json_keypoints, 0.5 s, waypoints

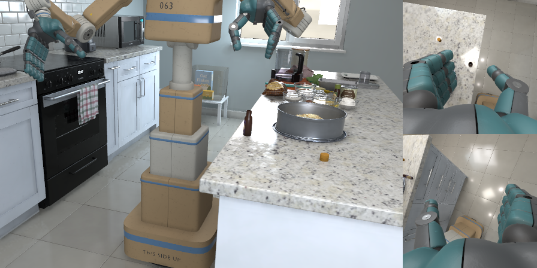R 648 -262 1108, 37 53 -76, 35 -84 -41, 156, tips 0 -96 181, 43 93 184, 14 93 184, -14 93 184, -43 93 184. L 563 441 1212, 57 11 -81, 19 -98 0, 80, tips 0 57 181, 43 -49 184, 14 -49 184, -14 -49 184, -43 -49 184. Camera 1873 639 1324, -92 -26 -31, -28 96 4
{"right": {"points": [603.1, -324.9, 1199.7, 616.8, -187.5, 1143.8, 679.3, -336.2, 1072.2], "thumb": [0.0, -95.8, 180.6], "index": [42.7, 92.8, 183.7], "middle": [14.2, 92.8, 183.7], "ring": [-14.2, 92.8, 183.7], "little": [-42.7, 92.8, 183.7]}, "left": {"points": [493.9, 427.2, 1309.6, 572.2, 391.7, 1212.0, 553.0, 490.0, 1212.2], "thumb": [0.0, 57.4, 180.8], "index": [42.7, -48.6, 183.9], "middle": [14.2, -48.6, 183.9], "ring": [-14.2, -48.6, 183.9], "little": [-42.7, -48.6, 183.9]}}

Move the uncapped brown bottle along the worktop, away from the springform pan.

{"right": {"points": [602.3, -325.1, 1199.9, 616.1, -187.7, 1144.1, 678.6, -336.3, 1072.5]}, "left": {"points": [494.3, 425.4, 1307.2, 573.1, 397.9, 1210.8, 556.3, 482.4, 1211.5], "thumb": [0.0, 44.7, 180.4], "index": [42.7, -43.6, 183.4], "middle": [14.2, -43.6, 183.4], "ring": [-14.2, -43.6, 183.4], "little": [-42.7, -43.6, 183.4]}}
